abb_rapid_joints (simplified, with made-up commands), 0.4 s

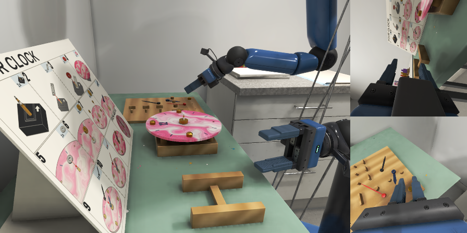R joints 0 -22 119 -24 -50 -149, 458 -287 905, 72 -32 -62, -41 -91 0, 20. L joints -12 -39 104 -128 -36 44, 368 263 921, 96 28 0, 0 0 -100, 60. Torso joints 728. Base. Camera 574 682 1157, -6 -93 -36, -100 6 1
T_ROB_R: MoveAbsJ [0.2,-22.2,119.1,-24.2,-50.0,-148.5], v10, fine, tool0;
T_ROB_R: g_MoveTo 20.5;
T_ROB_L: MoveAbsJ [-11.7,-38.9,104.4,-128.1,-36.4,44.3], v10, fine, tool0;
T_ROB_L: g_MoveTo 59.7;
Set_torso [727.6];
Set_base [0.0,0.0,0.0];

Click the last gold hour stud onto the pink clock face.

T_ROB_R: MoveAbsJ [-0.3,-22.0,117.9,-25.7,-49.6,-147.0], v20, fine, tool0;
Set_base [0.2,0.1,0.0];
